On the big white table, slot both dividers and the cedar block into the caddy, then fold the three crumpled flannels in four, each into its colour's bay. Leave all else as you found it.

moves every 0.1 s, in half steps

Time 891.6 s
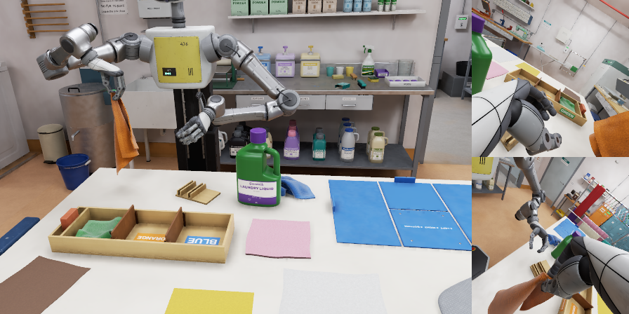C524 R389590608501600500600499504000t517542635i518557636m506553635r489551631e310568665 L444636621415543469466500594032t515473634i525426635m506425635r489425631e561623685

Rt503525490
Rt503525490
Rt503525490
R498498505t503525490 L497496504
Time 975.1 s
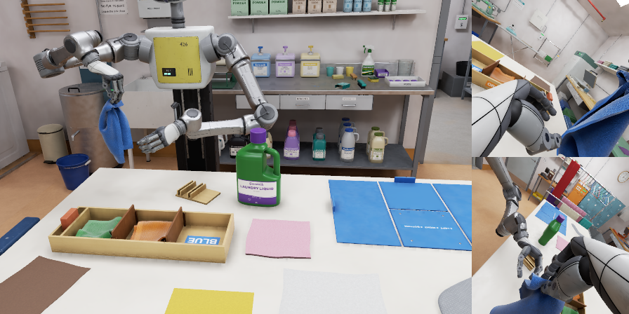C524 R389592608500600500596500473000t517539635i525555635m507556637r489552632e304567671 L409637607405531492491500600032t515474634i525425635m507426635r489425631e534634670

Rt503525490
Rt503525490
Rt503525490
Rt503525490
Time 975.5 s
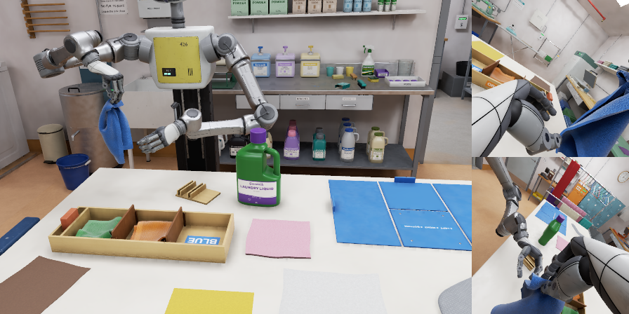C524 R389592608500600500596500473000t517539635i525555635m507556637r489552632e304567671 L409637607405531492491500600032t515474634i525425635m507426635r489425631e534634670

Rt503525490
Rt503525490
Rt503525490
Rt503525490
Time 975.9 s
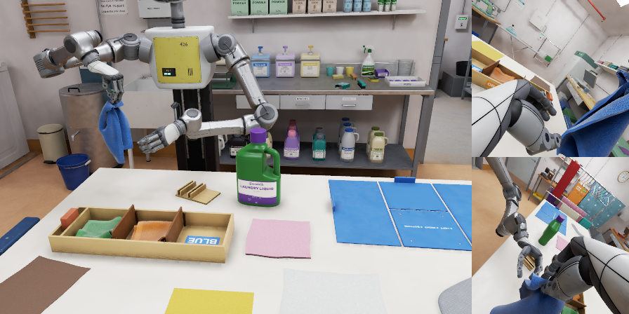C524 R389592608500600500596500473000t517539635i525555635m507556637r489552632e304567671 L409637607405531492491500600032t515474634i525425635m507426635r489425631e534634670

Rt503525490
Rt503525490
Rt503525490
Rt503525490
Rt503525490
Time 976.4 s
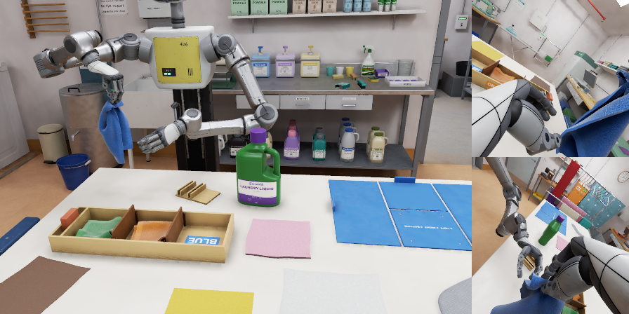C524 R389592608500600500596500473000t517539635i525555635m507556637r489552632e304567671 L409637607405531492491500600032t515474634i525425635m507426635r489425631e534634670

Rt503525490
Rt503525490
Rt503525490 L499498503500498500500
Rt503525490 L497498506501492497500
Rt503525490 L492498511501484497500
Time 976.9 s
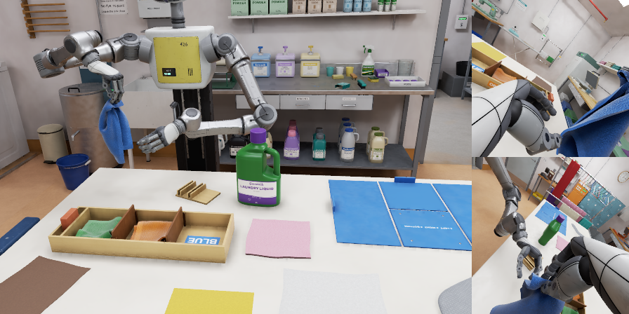C524 R389592608500600500596500473000t517539635i525555635m507556637r489552632e304567671 L408637607406532488487500599032t515474634i525425635m507426635r489425631e533635670

Rt503525490 L487498518502476495500e462526509
Rt503525490 L483500518501472493500e447530510
Rt503525490 L478498518501470493500e436532511
Rt503525490 L473500512502474495500
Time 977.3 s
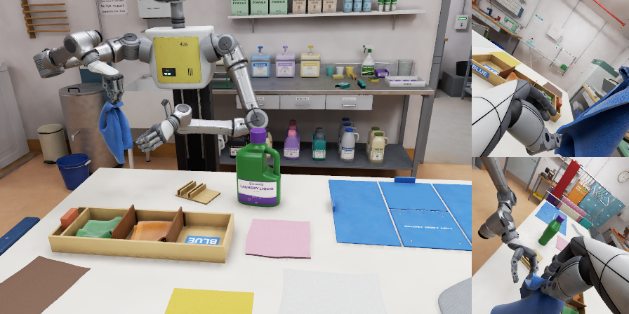C524 R389592608500600500596500473000t517539635i525555635m507556637r489552632e304567671 L405637610411536471468500595032t515474634i525425635m507426635r489425631e523641673

Rt503525490 L469498505503482496500
Rt503525490 L466498495501490497500
Rt503525490 L465498489
Rt503525490 L471498488e467498484
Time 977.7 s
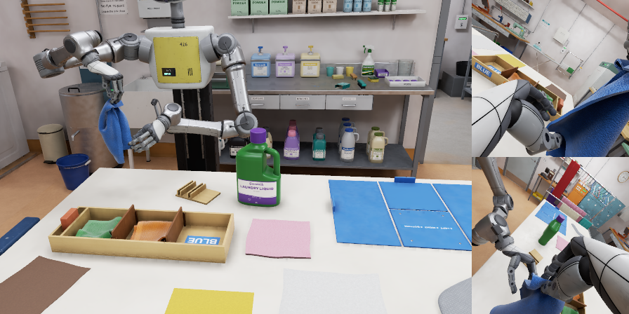C524 R389592608500600500596500473000t517539635i525555635m507556637r489552632e304567671 L398637608414537465462500593032t515474634i525425635m507426635r489425631e512644673

Rt503525490 L480498492e478494484
Rt503525490 L490498498e487496489
Rt503525490 L498498501
Rt503525490
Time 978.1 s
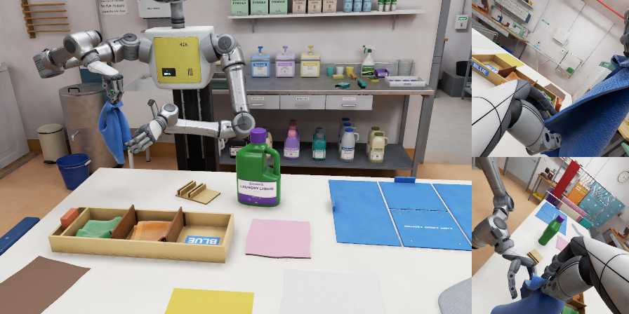C524 R389592608500600500596500473000t517539635i525555635m507556637r489552632e304567671 L395637607414537465462500593032t515474634i525425635m507426635r489425631e509644671

Rt503525490
Rt503525490 Lt501496500i500504500m500504500r500504500
Rt503525490 Lt501494500i500505500m500505500r500505500
Rt503525490 Li500505500m500505500r500505500
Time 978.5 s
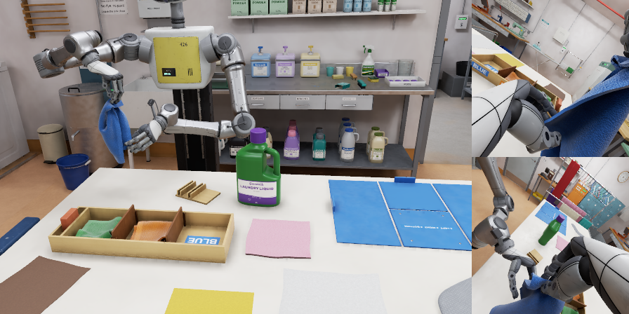C524 R389592608500600500596500473000t517539635i525555635m507556637r489552632e304567671 L395637607414538465463500593024t515469634i525429635m507430635r489429631e509644671

Rt503525490 Lt501495500i500505500m500505500r500505500
Rt503525490 Lt501496500i500505500m500505500r500505500
Rt503525490 Lt501496500i500505500m500505500r500505500
Rt503525490 Lt501496500i500505500m500506500r500505500
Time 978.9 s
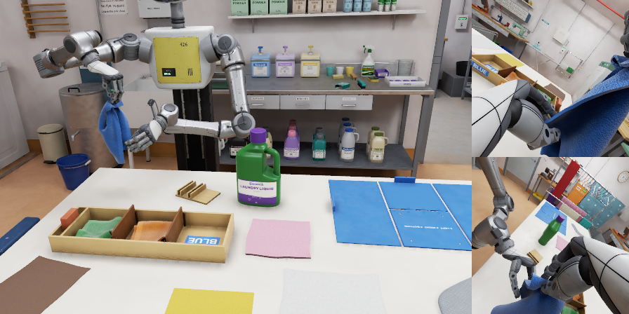C524 R389592608500600500596500473000t517539635i525555635m507556637r489552632e304567671 L395637607414538465463500593013t516464634i525435636m507436636r489434631e509644671

Rt503525490 Lt501496500i500505500m500506500r500505500
Rt503525490 Lt501496500i500506500m500506500r500505500
Rt503525490 Lt501496500i500506500m500506500r500505500
Rt503525490 Lt501496500i500506500m500506500r500505500
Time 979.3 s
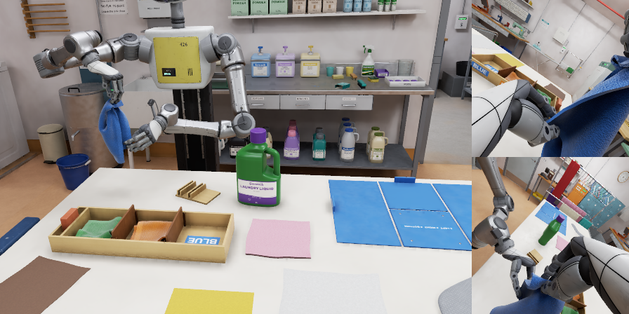C524 R389592608500600500596500473000t517539635i525555635m507556637r489552632e304567671 L395637607414538465463500593003t517460635i525441636m507443636r489441632e509644671

Rt503525490 Lt501496500i500506500m500506500r500505500
Rt503525490 Lt501494500i500507499m500506499r500506500
Rt503525490 Lt501493499i499507498r500506500
Rt503525490 Lt501488497i498507498m499505498
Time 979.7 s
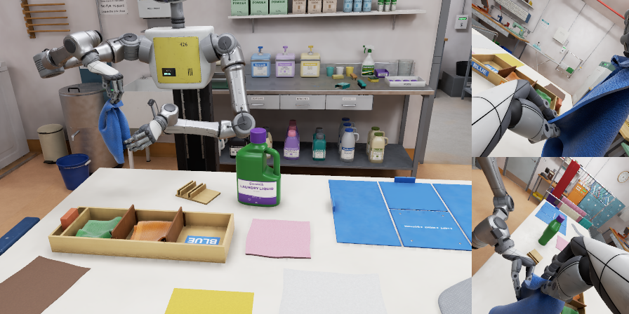C524 R389592608500600500596500473000t517539635i525555635m507556637r489552632e304567671 L395637607414538465463500593000t516462636i526446636m507445637r489447632e509644671

Rt503525490 Lt503479493i497511496m499508496
Rt503525490 Lt504472489i496514494m499510495
Rt503525490 Lt503472489
Rt503525490 Lt503473489
Rt503525490 Lt503473489
Rt503525490 Lt503473489
Rt503525490 Lt503473489
Rt503525490 Lt503473489
Rt503525490 Lt503473489
Rt503525490 Lt503473489
Rt503525490 L504498503t503473489
Rt503525490 Lt503473489
Rt503525490 Lt503473489
Rt503525490 L503498501t503473489
Rt503525490 Lt503473489
Rt503525490 Lt503473489
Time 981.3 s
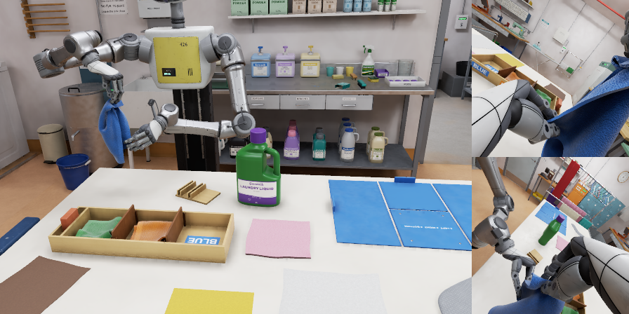C524 R389592608500600500596500473000t517539635i525555635m507556637r489552632e304567671 L395637607414537465463500593000t517460635i526446636m507446636r489449632e509644671

R497502504500508500500t503525490 L505492502496502493500t503473489
R489506506500518500500t503525490 L507484501491506487500t503473489
R477512508499532498500t503525490 L510474502484512474500t503473489
R469518510498542496500t503525490 L511464503480518466500t503473489e528448438
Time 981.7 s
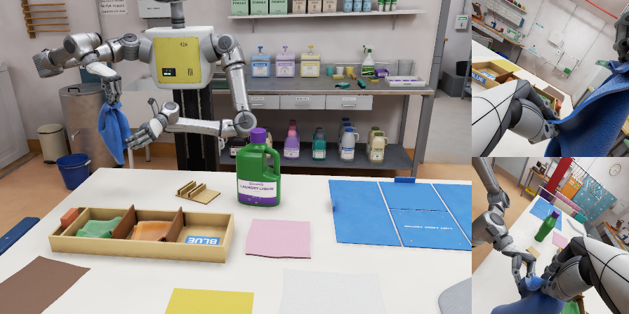C524 R386594609501600500592499461000t517539635i525555635m507556637r489552632e301568674 L396635607417544466467509594000t517460635i526446636m507446636r489449632e511641667

R461522512498552496500t503525490i497488495 L513456502476522458500t503473489e535432425
R459524513500556496500t503525490 L514454501475526457500t503473489e536422422
R459526513499556494500t503525490 L515450499477528456500t503473489e536414422
R461528512499556489500t503525491 L515448499479530457500t503473489e534402423
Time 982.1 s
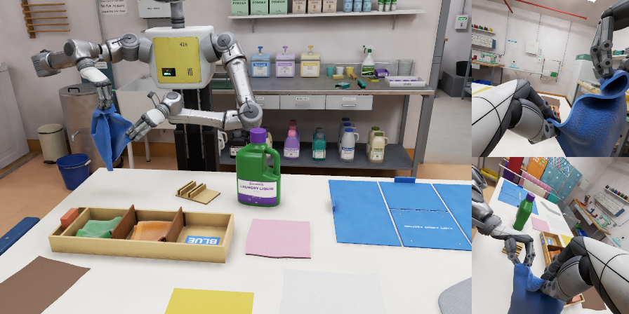C524 R377599610504600499570496429000t517539635i525555635m507556637r489552632e293570686 L399626607427562471490532594000t517460635i526446636m507446636r489449632e518626652

R464532512498556488500t503525491 L512446501480532458500t503473489e529392426
R466536513500556487500t503525491 L505442502481534460500t503473489e523384429
R473538512501556486500t503525490m498489495 L499440503484536461500t503473489
R478538509502556483500t503525490i497487495 L495442503486536460500t503473489
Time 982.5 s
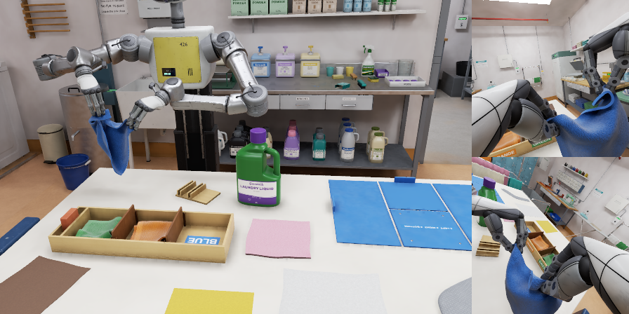C524 R371605612512599496541491409000t517540635i525555636m507556637r489552632e289576697 L401617607440576476518542589000t517460635i526447636m507446636r489449632e523603637

R482538509503556480500t503525490 L491442500488538461500t503473489
R487536509502554478500t503525490m500489495 L486444503491538462500t503473489
R491532509504552478500t503525490 L481448503493540465500t503473489e487358462
R493528508505550475500t503526490 L480452504495542464500t503473489
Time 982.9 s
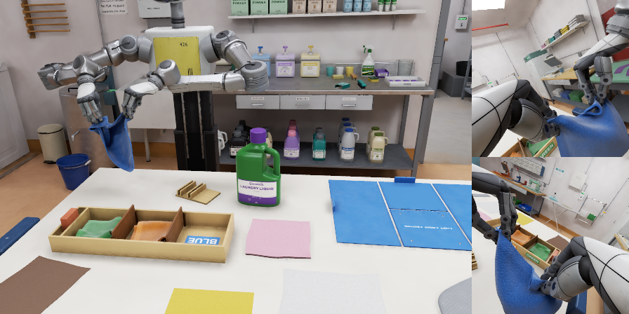C524 R367614614526596490497491400000t517539635i525554636m507555637r489552632e290588702 L398606607460590484556538573000t517460635i526447636m507447636r489449632e522576627

R495526507504546473500t503526490 L477454503497542465500t503473489
R496524509503540471500t503526490 L475456504498542467500t503473489
R496524509502530470500t503526490 L475460504501544468500t503473489
R496524509499522469500t503526490 L475460504503546467500t503473489
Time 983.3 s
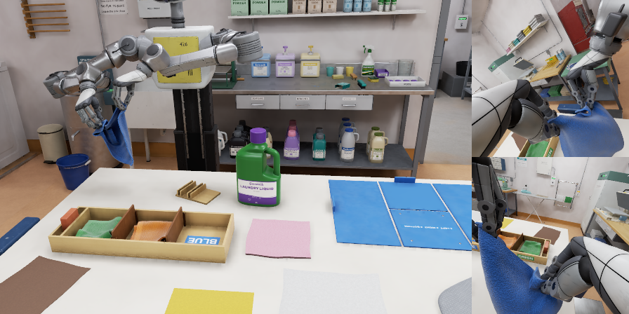C524 R366619615542589483468497405000t517539635i525554636m507555637r489552632e292599708 L393598608479597492583522551000t517460635i526447635m507447636r489449632e514547625

R494524510496514471500t503526490 L477458503506544469500t503473489
R495522512492506472500t503526490 L479460502506540472500t503473489
R496518509492502480500t503526490 L486468503505532479500t503473489
R497512506493502486500t503526490 L493480504504522486500t503473490
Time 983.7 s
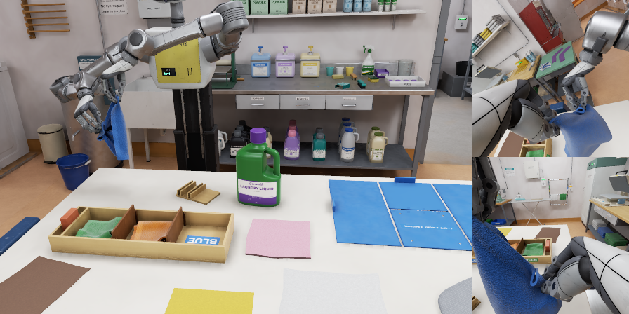C524 R365623616556580477462500408000t517539635i525554636m507555637r489552632e293607719 L389592608495600498596505528000t517460635i526447636m507447636r489449632e502524628

Rt503526490 L501490502503510494500t503473490
R505502502499500498500t503526490 Lt503474490
Rt503526490 Lt503474490
R502500504t503526490 Lt503474490
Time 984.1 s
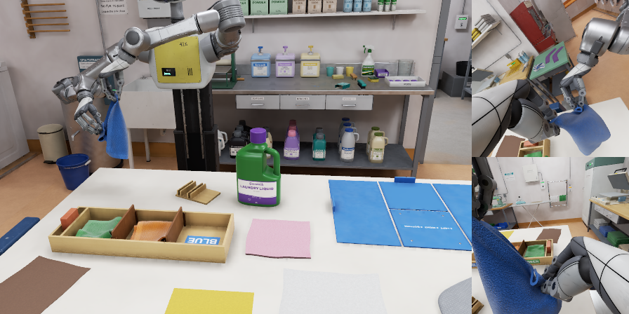C524 R365624616559576475461500408000t517540635i525555636m507555637r489552632e293608721 L389590608500600500598500521000t517459635i526446636m507446637r489449632e500523628

Rt503526490 Lt503474490
Rt503526490 Lt503474490
Rt503526490 Lt503474490
Rt503526490 L504496503t503474490
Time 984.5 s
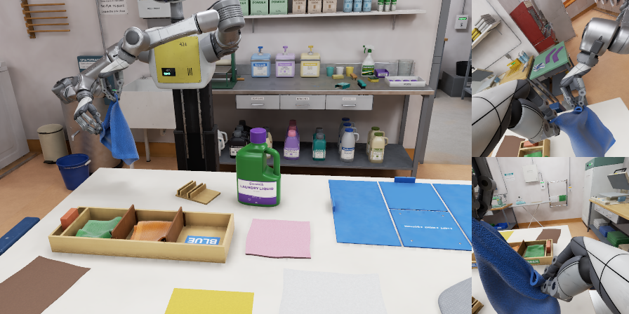C524 R365624616560576475461500408000t517540635i525555636m507555637r489552632e293608722 L388590608500600500598500521000t517459635i526446636m507446637r489449632e500523628

Rt503526490 Lt503474490
Rt503526490 Lt503474490
Rt502522492i497490496m499493495r499502500 Lt503474490
Rt500507496i500505500m500505498r499512501 Lt503474490
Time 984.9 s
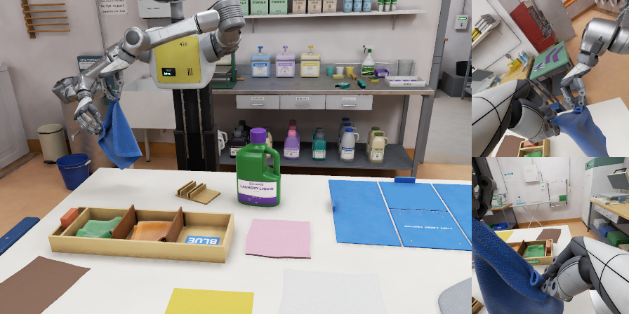C524 R365624616559576475461500408000t517540635i525555636m507555637r489552632e293608722 L389590608500600500598500522000t517459635i526446636m507446637r489449632e500523628

Rt498492499i500516500m499512498r500517500 Lt503474490
Rt498487499i500518499m500515499r500519501 Lt503474490
Rt497483500i499517498m499517499r500510499 Lt503474490
Rt498491500i500508499m500510499r500508499 Lt503474490
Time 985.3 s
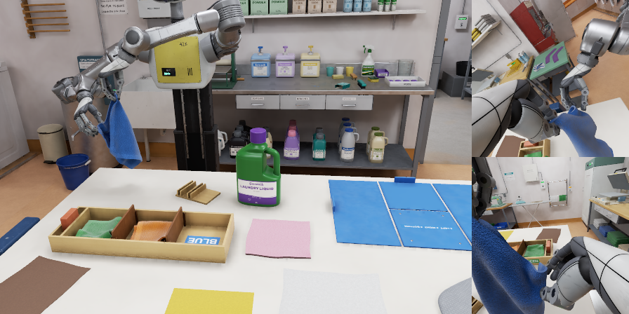C524 R365624616559577475461500408026t515529634i525572635m507571635r488572632e293608722 L389590608500600500598500521000t517459635i526446636m507446637r489449632e500523628

Rt500497500i500502500m500504500 Lt503474490
Lt503474490
Rr500501500 Lt503474490
Rt500501500 Lt503474490
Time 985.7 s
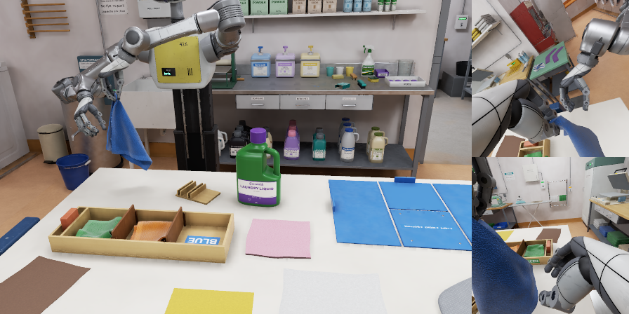C524 R365624616559577475461500408033t515526634i525575635m506575635r489575631e293608722 L389590608500600500598500521000t517459635i526446636m507446637r489449632e500523628

R501496502 Lt503474490
Lt503474490
R501494502 Lt503474490
Lt503474490
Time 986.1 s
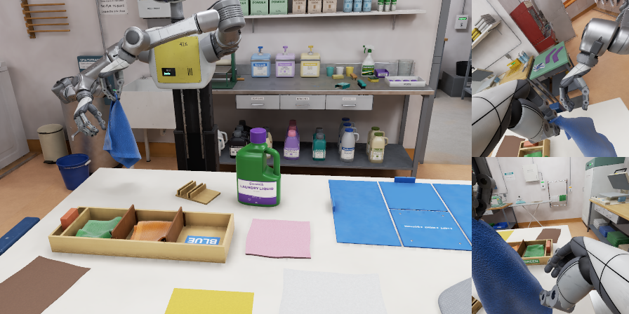C524 R365624616559577475461500408032t515527634i525575635m506575635r489575631e293608722 L389590608500600500598500521000t517459635i526446636m507446637r489449632e500523628

R498494505499500498500 L504498503500502500500t503474490
R495494507499502498500 Lt503474490
R481488512497504495500 L504498503500502500500t503474490
R467484515494506489500 L502498504500504500500t503474490
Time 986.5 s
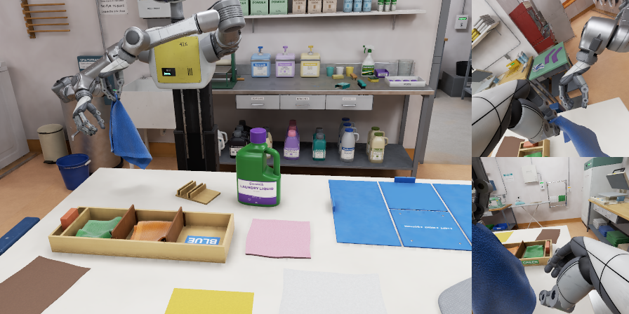C524 R363623617560575474460500408032t515527634i525575635m506575635r489575631e292607724 L389590608500600500598500520000t517459635i526446636m507446637r489449632e500523628

R454488524490508485500 L502498504500510500500t503474490
R445498533488512481500 L502498504500518500500t503474490
R442518544487514475500 L504498503500530500500t503474490
R442538553485516472500 L504498503500540500500t503474490
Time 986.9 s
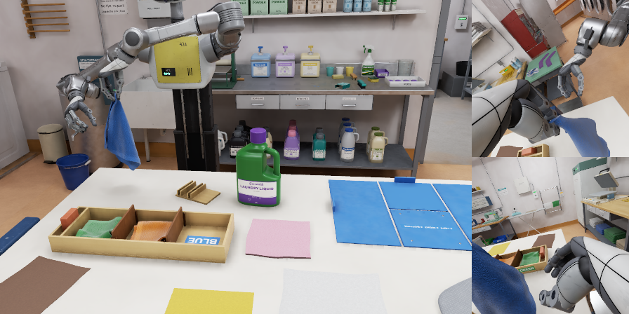C524 R352622623567564464453499412032t515527634i525575635m506575635r489575631e292608742 L389590608500600500600500508000t517459635i526446636m507446637r489449632e500526627

R445554558483518473500 L504498503500546500500t503474490
R448560559484518474500 L504498503500546500500t503474490e477542487
R459552551486514478500 L503498501500540500500t503474490
R472540537491510482500 L501498502500530500500t503474490
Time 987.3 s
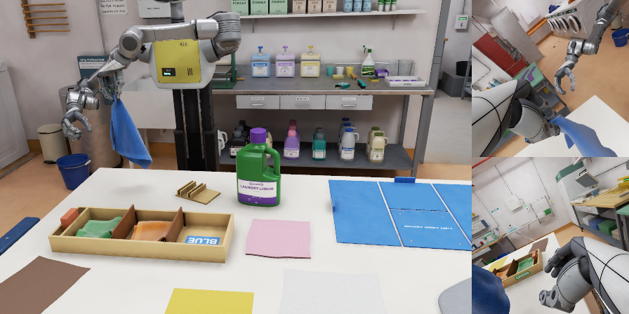C524 R341632633573547450444499417032t515527634i525575635m506575635r489575631e303618766 L389590608500600500597500477000t517459635i526446636m507446636r489449632e497534624

R486522521494506489500 L503498501500518500500t503474490
Lt503474490
R502500504 Lt503474490
Lt503474490
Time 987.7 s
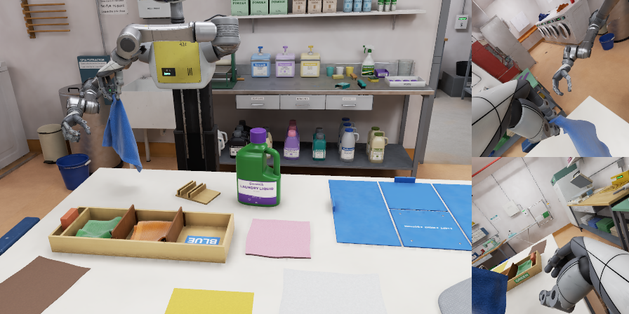C524 R339635636573542447441500419032t515527634i525575635m506575635r489575631e306619771 L389590608500600501595500469000t517459635i526446636m507446636r489449632e495537624

Lt503474490
Lt503474490
R503498501 Lt503474490
R504498500 Lt503474490
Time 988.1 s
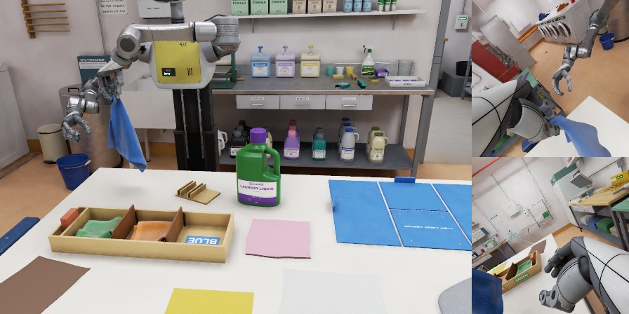C524 R339635636573542447441500419032t515527634i525575635m506575635r489575631e306619771 L389590608500600500595500469000t517459635i526446636m507446636r489449632e495537624

Lt503474490
Lt503474490
Lt503474490
Lt503474490
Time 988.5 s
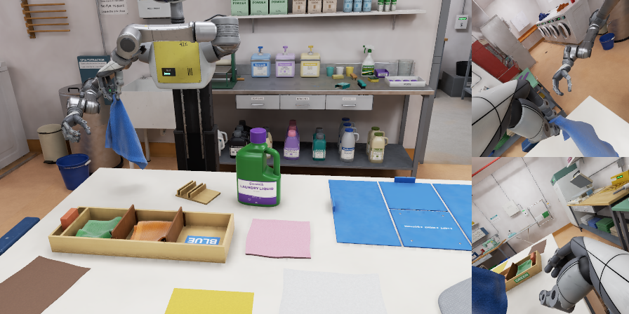C524 R339635636573542447441500419032t515527634i525575635m506575635r489575631e306620771 L389590608500600501595500469000t517459635i526446636m507446636r489449632e495537624

Lt503474490
Lt503474490
Re503506496 Lt503474490
Re521528498 Lt503474490
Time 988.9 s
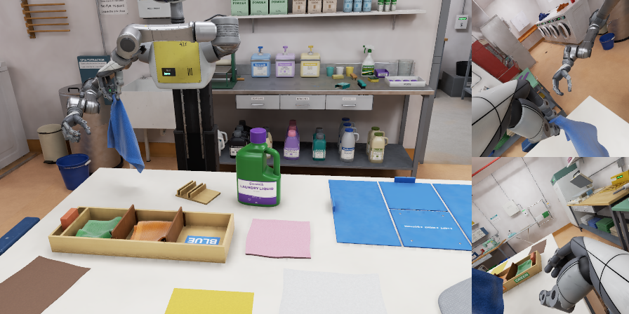C524 R339635636573542447441500419032t515527634i525575635m506575635r489575631e306620771 L389590608500600501595500469000t517459635i526446636m507446636r489449632e495537624

R503496501e543550495 Lt503474490
Re557562492 Lt503474490
Re566566488 Lt503474490
Re575570483 Lt503474490
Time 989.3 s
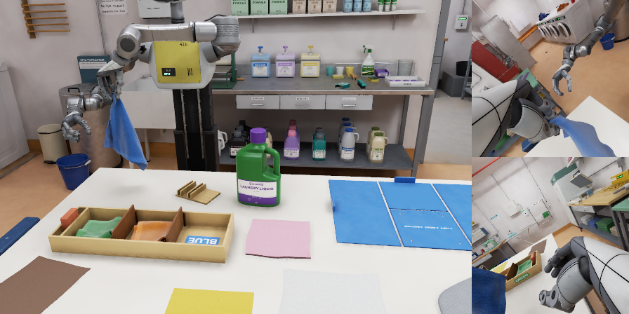C524 R339635636573542447441500419032t515527634i525575635m506575635r489575631e317631771 L389590608500600500595500469000t517459635i526446636m507446636r489449632e495537624

Re584574474 Lt503474490
Re591574463 Lt503474490
R503496501e596568454 Lt503474490
Re570546461 Lt503474490
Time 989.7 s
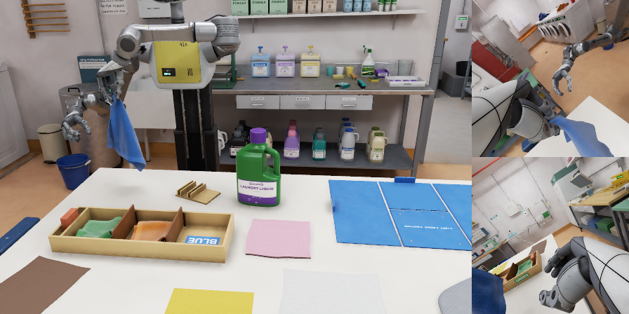C524 R339635636573542447441500419032t515527634i525575635m506575635r489575631e336646765 L389590608500600501595500469000t517459635i526446636m507446636r489449632e495537624

Lt503474490
Lt503474490
R502498504 Lt503474490
Lt503474490
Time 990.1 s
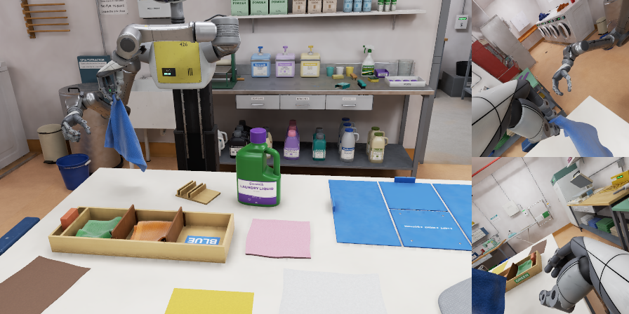C524 R339635636573542447441500419032t515527634i525575635m506575635r489575631e340648762 L389590608500600501595500469000t517459635i526446636m507446636r489449632e495537624

Lt503474490
Lt503474490
R503498501 Lt503474490
Lt503474490
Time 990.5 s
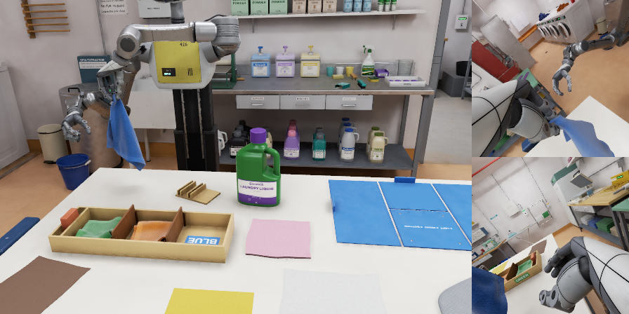C524 R339635636573542447441500419032t515527634i525575635m506575635r489575631e340648763 L389590608500600501595500469000t517459635i526446636m507446636r489449632e495537624

Lt503474490
Lt503474490
Lt503474490
Lt503474490
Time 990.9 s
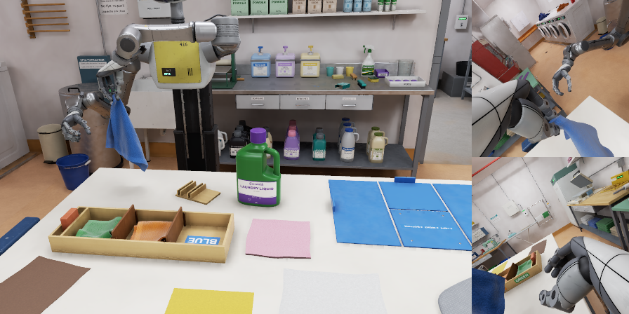C524 R339635636573542447441500419032t515527634i525575635m506575635r489575631e340648762 L389590608500600501595500469000t517459635i526446636m507446636r489449632e495537624

Lt503474490
Lt503474490
Lt503474490
Lt503474490
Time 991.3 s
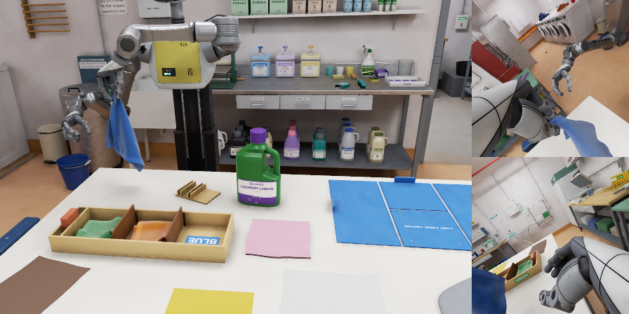C524 R339635636573542447441500419032t515527634i525575635m506575635r489575631e340648762 L389590608500600501595500469000t517459635i526446636m507446636r489449632e495537624

Lt503474490
Lt503474490
Lt503474490
Lt503474490
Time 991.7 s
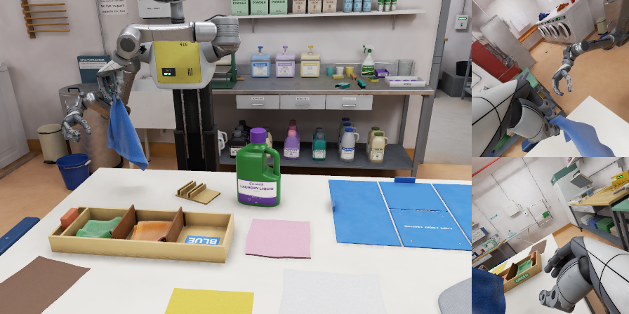C524 R339635636573542447441500419032t515527634i525575635m506575635r489575631e340648762 L389590608500600501595500469000t517459635i526446636m507446636r489449632e495537624

Lt503474490
Lt503474490
Lt503474490
Lt503474490
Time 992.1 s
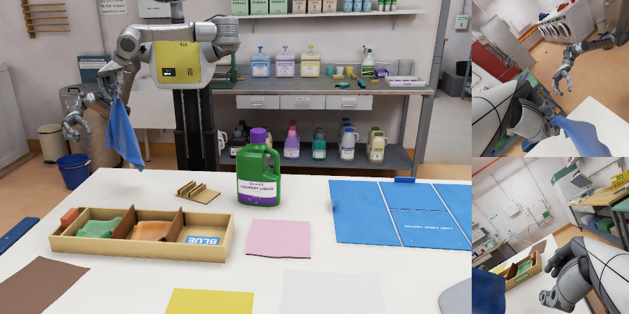C524 R339635636573542447441500419032t515527634i525575635m506575635r489575631e340648762 L389590608500600501595500469000t517459635i526446636m507446636r489449632e495537624

Lt503474490
Lt503474490
Lt503474490
Lt503474490
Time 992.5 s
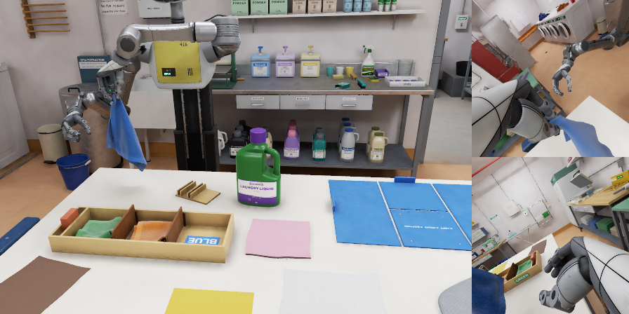C524 R339635636573542447441500419032t515527634i525575635m506575635r489575631e340648762 L389590608500600501595500469000t517459635i526446636m507446636r489449632e495537624

Lt503474490
Lt503474490
Lt503474490
Lt503474490
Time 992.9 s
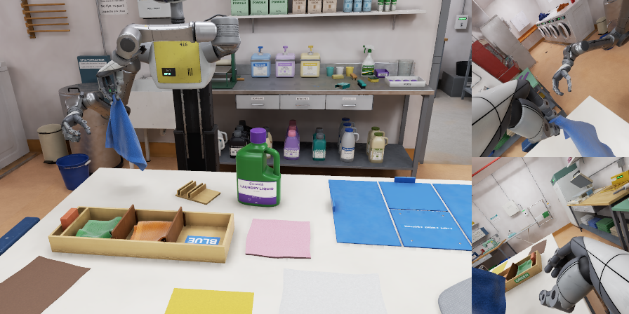C524 R339635636573542447441500419032t515527634i525575635m506575635r489575631e340648762 L389590608500600501595500469000t517459635i526446636m507446636r489449632e495537624

Lt503474490
Lt503474490
Lt503474490
Lt503474490
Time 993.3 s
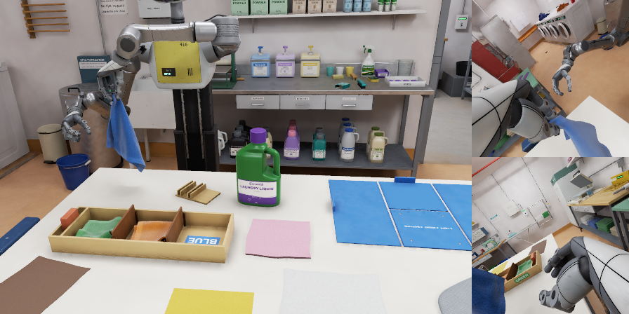C524 R339635636573542447441500419032t515527634i525575635m506575635r489575631e340648762 L389590608500600501595500469000t517459635i526446636m507446636r489449632e495537624

Lt503474490
Lt503474490
Lt503474490
Lt503474490
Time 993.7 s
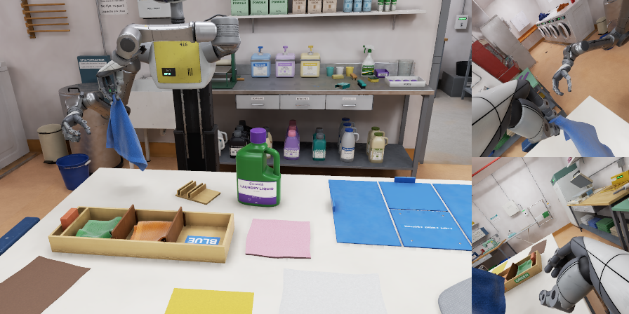C524 R339635636573542447441500419032t515527634i525575635m506575635r489575631e340648762 L389590608500600501595500469000t517459635i526446636m507446636r489449632e495537624

Lt503474490
Lt503474490
Lt503474490
Lt503474490
